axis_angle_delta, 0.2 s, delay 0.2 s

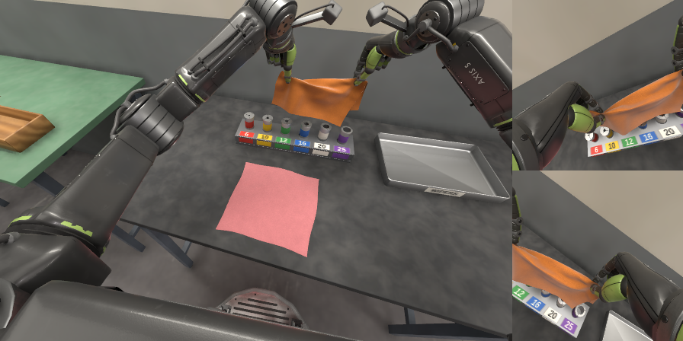R 671 -169 256, 10 18 -98, 99 7 11, 0, tips 16 39 124, 17 54 125, 6 45 64, -10 42 57, -22 42 52. L 655 17 256, 12 -17 -98, -99 -8 -11, 0, tips 15 -38 124, 17 -53 125, 6 -45 64, -10 -43 57, -22 -41 52. Base. Head 10 52. Camera 100 12 540, 60 10 -79, 17 -99 0

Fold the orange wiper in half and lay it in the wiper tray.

right position: 0.0 -0.1 0.0; thumb: 0.0 0.6 -0.2; index: 0.0 -0.5 -0.1; middle: 0.0 0.0 0.0; ring: 0.0 0.0 0.0; little: 0.1 -0.1 0.0
left position: 0.0 -0.1 0.0; rotation: -0.92 -0.39 -0.09 0.1; thumb: 0.1 -0.6 -0.2; index: 0.1 0.5 -0.2; middle: 0.0 0.0 0.0; ring: 0.0 0.0 0.0; little: 0.0 0.0 0.0
base: 1.8 -11.4 -2.0
